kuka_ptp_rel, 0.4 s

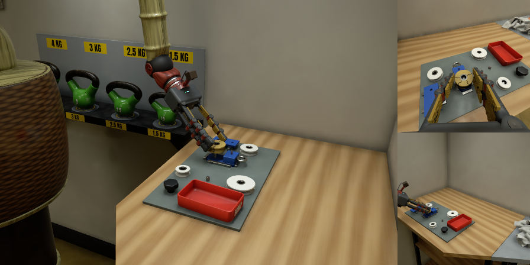R joints 29 40 33 101 -107 52 -7, 403 -441 920, -11 -80 -59, -99 14 0, 49. Torso joints 367. Base. Camera -324 -907 1303, 75 53 -39, 59 -81 2

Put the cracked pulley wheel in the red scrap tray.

PTP_REL {A1 2.21, A2 -1.90, A3 -2.27, A4 1.06, A5 7.36, A6 -0.36, A7 -4.01}
GRIP(40.6)
